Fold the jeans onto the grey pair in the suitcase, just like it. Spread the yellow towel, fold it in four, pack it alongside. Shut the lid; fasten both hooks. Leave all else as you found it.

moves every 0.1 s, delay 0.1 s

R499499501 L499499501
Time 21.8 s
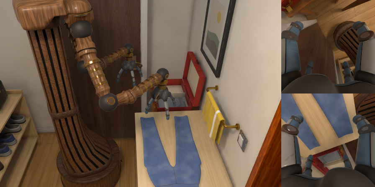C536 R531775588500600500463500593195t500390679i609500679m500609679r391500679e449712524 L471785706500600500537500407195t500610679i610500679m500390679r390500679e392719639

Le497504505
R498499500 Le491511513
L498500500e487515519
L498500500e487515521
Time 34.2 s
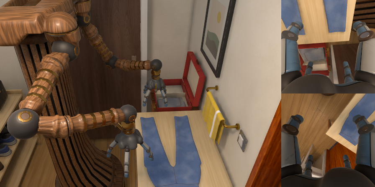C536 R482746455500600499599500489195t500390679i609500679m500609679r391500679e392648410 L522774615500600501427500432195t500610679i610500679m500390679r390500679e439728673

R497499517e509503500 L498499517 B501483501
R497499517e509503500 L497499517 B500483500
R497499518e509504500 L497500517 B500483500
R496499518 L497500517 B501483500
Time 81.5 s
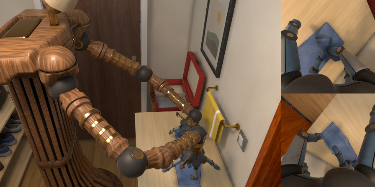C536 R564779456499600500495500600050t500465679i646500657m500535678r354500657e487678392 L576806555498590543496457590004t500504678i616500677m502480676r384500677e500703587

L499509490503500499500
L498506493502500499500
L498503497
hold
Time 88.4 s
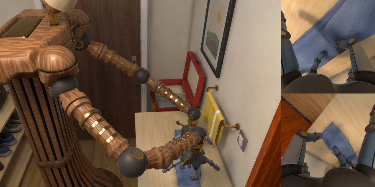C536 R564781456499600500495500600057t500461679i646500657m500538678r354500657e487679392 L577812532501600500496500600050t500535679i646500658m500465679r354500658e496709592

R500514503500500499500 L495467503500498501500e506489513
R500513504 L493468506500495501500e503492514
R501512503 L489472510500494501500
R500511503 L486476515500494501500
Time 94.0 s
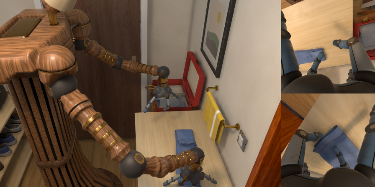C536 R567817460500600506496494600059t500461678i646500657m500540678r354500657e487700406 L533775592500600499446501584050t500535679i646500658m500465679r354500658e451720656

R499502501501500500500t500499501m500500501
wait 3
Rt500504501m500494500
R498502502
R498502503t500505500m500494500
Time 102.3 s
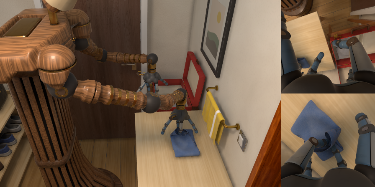C536 R563805556500596471495529596006t500493676i616500677m501519677r379500675e507694497 L517775639500600500446500584050t500535679i646500658m500465679r354500658e419715674

R498503504
hold
hold
hold
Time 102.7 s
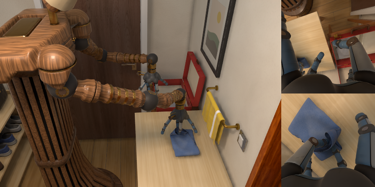C536 R563806558501595470496530595006t500493676i616500677m501519677r379500675e505694503 L517775638500600500446500584050t500535679i646500658m500465679r354500658e419715674

hold
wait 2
L499499498
hold
hold
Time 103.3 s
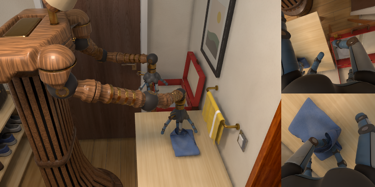C536 R563806559501595470496530595006t500493676i616500677m501519677r379500675e505694503 L517775638500600500446500584050t500535679i646500658m500465679r354500658e419715674

hold
Rt500512491i502500499m499477485r498500498
Rt500495498i514500492m499493494r488500493
R498498500501500500500t500478502i524500485m499512501r480500487
Rt500473504i522500486m499520503r480500486
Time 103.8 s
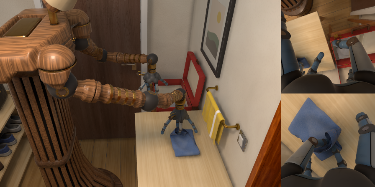C536 R563806558501595470496530595007t500491676i620500675m501518676r376500673e505694503 L517775638500600500446500584050t500535679i646500658m500465679r354500658e419715674

R499498500502500500500t500475503i515500489m500523505r487500489
R499497501t500487501i509500493m500512502r494500495
R498497501501500500500t500496500m500503500r495500496
R498498501501500500500
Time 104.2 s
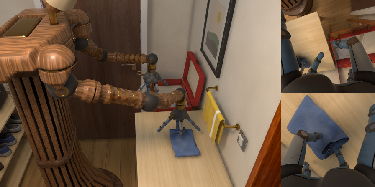C536 R563806559501596472496528596058t500462679i643500660m500539679r358500661e505694501 L517775638500600500446500584050t500535679i646500658m500465679r354500658e419715674

R498498501501500500500t500501500i501500499r497500497
R498498501501500500500
R498498501502500500500r497500498
R498498500r496500496
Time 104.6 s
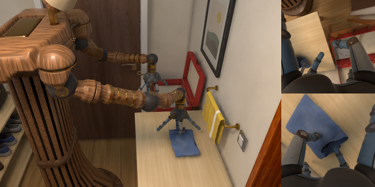C536 R562805560501596473495527596057t500462679i646500658m500539679r357500660e505694501 L517775638500600500446500584050t500535679i646500658m500465679r354500658e419715674

R499498500501500500500r498500498
R499498500501500500500e500497506
R498498500
hold
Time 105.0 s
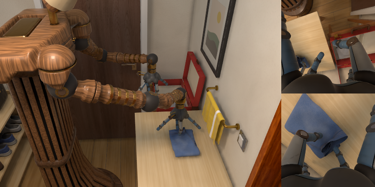C536 R562805561501597475495525597057t500462679i646500657m500539679r354500657e506694500 L517775638500600500446500584050t500535679i646500658m500465679r354500658e419715674

R499498499501500500500
R499498499
hold
hold
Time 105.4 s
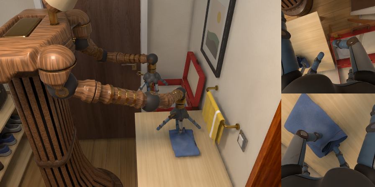C536 R562805562501597476495524597057t500462679i646500657m500539679r354500658e507693500 L517775638500600500446500584050t500535679i646500658m500465679r354500658e419715674

hold
R498499501501500500500
R498499504502500500500
R498498507504500500500
R498498509505501500500
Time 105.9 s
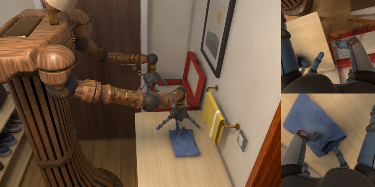C536 R562805563501597477495523597057t500462679i646500657m500538679r354500658e506693500 L517775638500600500446500584050t500535679i646500658m500465679r354500658e419715674

R499499510505501500500
R498499511506500500500
R498499511506500500500
R498499510505500500500
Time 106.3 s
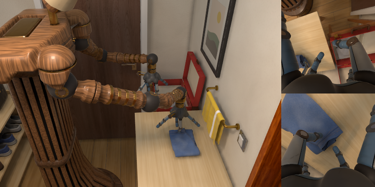C536 R562805568500599485496515599057t500462679i646500657m500538679r354500658e506694499 L517775638500600500446500584050t500535679i646500658m500465679r354500658e419715674

R498499508504500500500
R499498504503500500500
R499498501
hold
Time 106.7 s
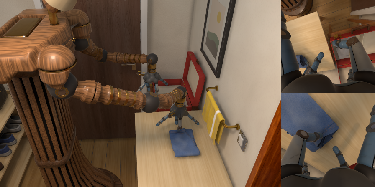C536 R562805572500600491496509599057t500462679i646500657m500538679r354500658e506695499 L517775638500600500446500584050t500535679i646500658m500465679r354500658e419715674

hold
R498499498
hold
hold
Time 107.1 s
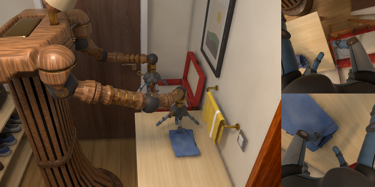C536 R562805572500600491496509600057t500462679i646500657m500538679r354500658e506695499 L517775638500600500446500584050t500535679i646500658m500465679r354500658e419715674

R498491498501500499500 L499499498501497500500t500503500m500497500
R498482498503500499500 L501499496501493500500t500504500m500496500
R498474495504500500500e511489479 L502498493500489500500
R497469493505500501500 L503498491500486500500e509505493
